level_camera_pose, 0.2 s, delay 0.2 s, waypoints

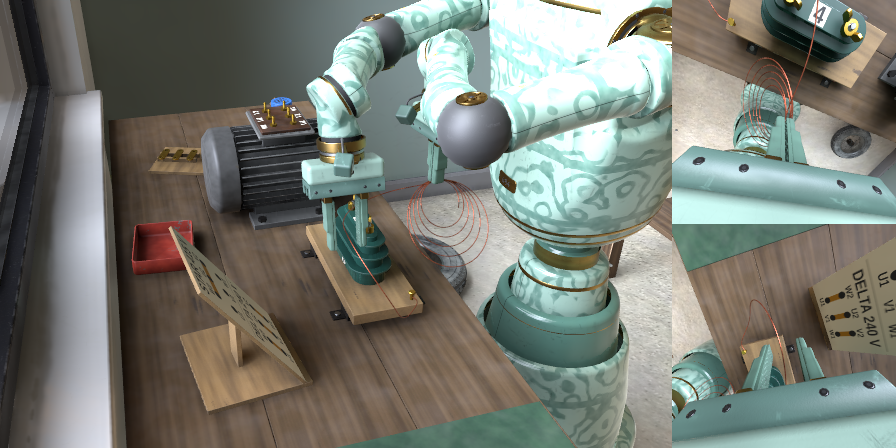R 18 534 894, 6 98 -20, -97 1 -26, 34. L 177 535 1115, 0 100 1, -45 -1 89, 1. Base. Camera 716, 0 49 87, 100 0 0
R504634474506598480403501474034 L544634529500600501455499589001 B500500500

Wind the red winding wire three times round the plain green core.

R504633473506598480403501474000 L544634529500600501455500589000
